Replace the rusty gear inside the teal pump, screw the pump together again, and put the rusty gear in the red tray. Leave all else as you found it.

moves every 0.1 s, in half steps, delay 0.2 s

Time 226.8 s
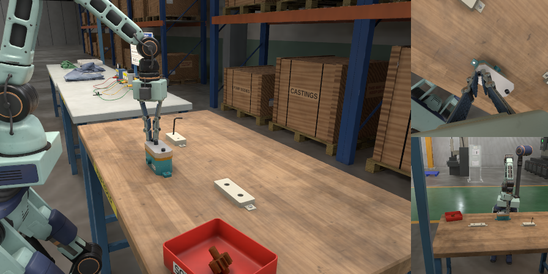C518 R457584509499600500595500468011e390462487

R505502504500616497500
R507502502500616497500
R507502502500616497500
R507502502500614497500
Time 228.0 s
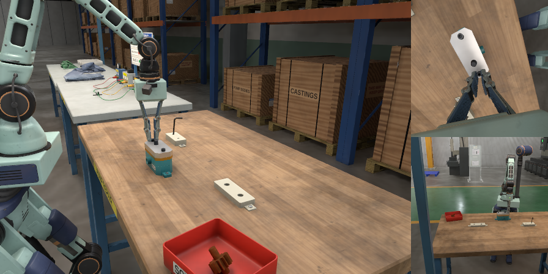C518 R457584509499600501402499480011e388462492

R503500498497602500510
R502500499499522498508
R500502500499434498500
R500502500500390500500
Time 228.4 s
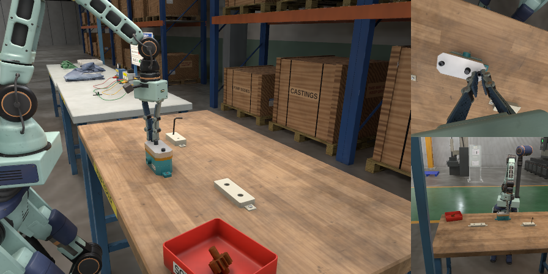C518 R457584509500600500419499559013e388462494

R500500500500384500500
R502500499500386500500
R500500500500386500500
R500500500500382500500
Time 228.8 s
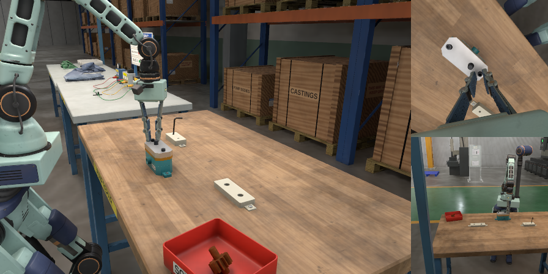C518 R457584509500600500400500497019e388462492

R499500498500382500500
R500500500500384500500
R500500500498384501500
R500500500498384501500
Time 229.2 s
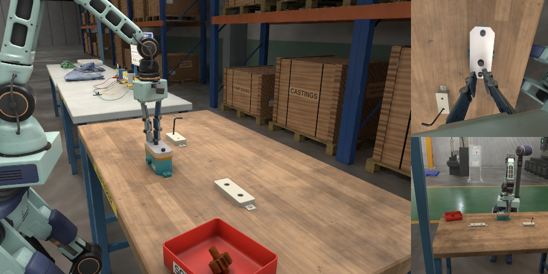C518 R457584509501600500438500422019e389462490

R500500500501382502500
R500500500501384502500
R500500500500384500500
R500500500500386500500
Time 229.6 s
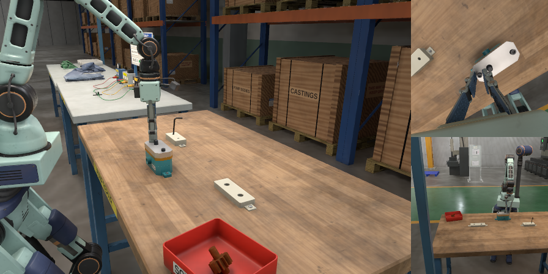C518 R457584509500600500520500402019e389462489

R500500500500384500500
R500500500500384500500
R500500500500384500500
R500500500500382500500
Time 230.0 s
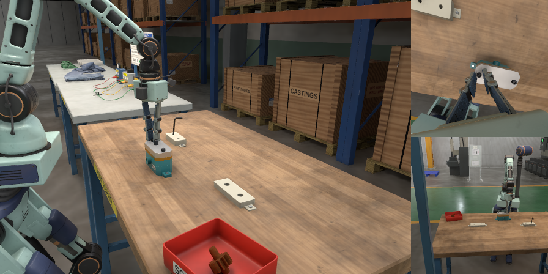C518 R457584509500600500588500452019e390462487

R500500500500384500500
R500500500500386500500
R500500500500384500500
R500502500500382500500
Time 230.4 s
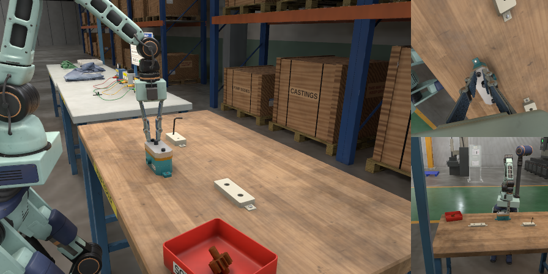C518 R457584509500600500593500537019e390462486

R500502500500392500500
R499500498500434500500
R500500500500474500500
R500500500
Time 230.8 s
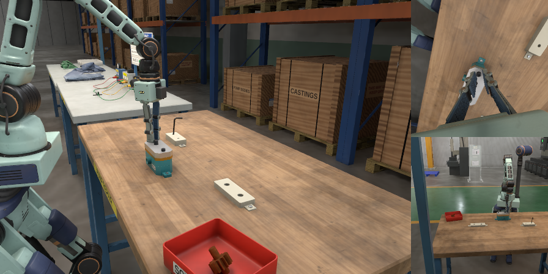C518 R457584509500600500534500594019e391462484

hold
R500500500500502500490
hold
hold
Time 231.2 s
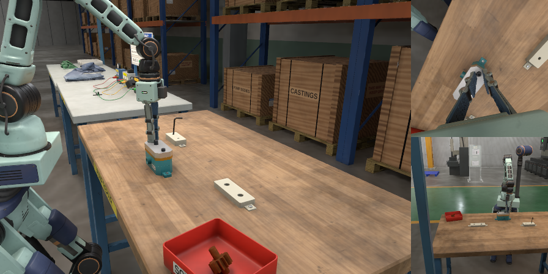C518 R457584509500600500523500597019e391462484

hold
R500498500500500500495
hold
R500498500500506500504
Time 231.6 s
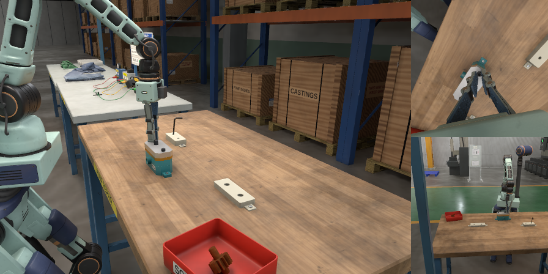C518 R457584509500600500524500597012e391462484

R500498500500542500500
R501498502500580500500
R501498502500596500500
R501498502500596500500
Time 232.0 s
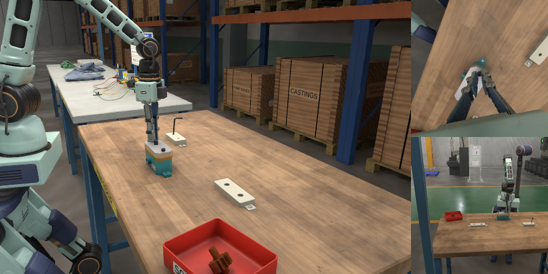C518 R457584509500600500536500593011e391462484

R501498502500598500500
R502498503500600500500
R502498503500598500500
R502498503500600500500
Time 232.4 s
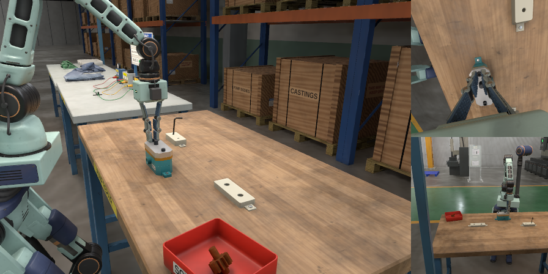C518 R457584509500600500589500545011e390462485

R502498503502598499500
R504498505500598497500
R504498505499600498500
R505498504500596500500
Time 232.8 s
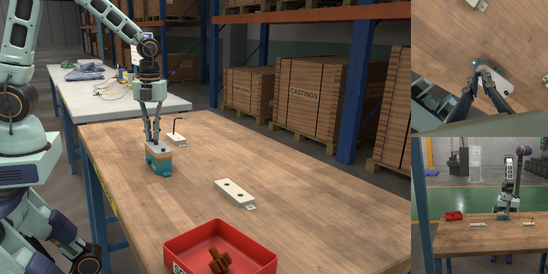C518 R457584509500600500596500473012e390462487

R505498504502574499500
R505498504500548497500
R507498502500534497500
R507498502500532497500
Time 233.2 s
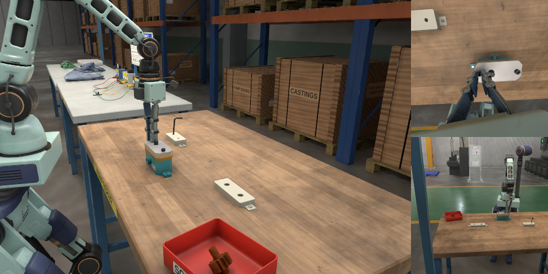C518 R456584509499600499559500419011e390462488

R507498502500532497500
R507498502500536497500
R507498502500560497500
R507498502500586497500
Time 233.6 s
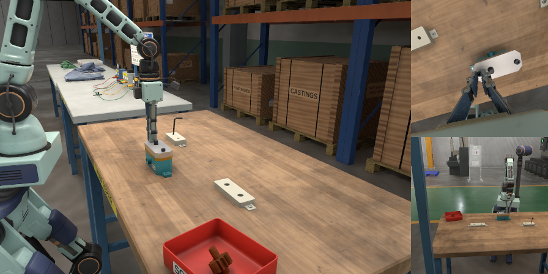C518 R456584509499600499536500407011e390462489

R506498501500596497500
R506498501500600497500
R507498500500600497500e495500514
R507498500500598497500
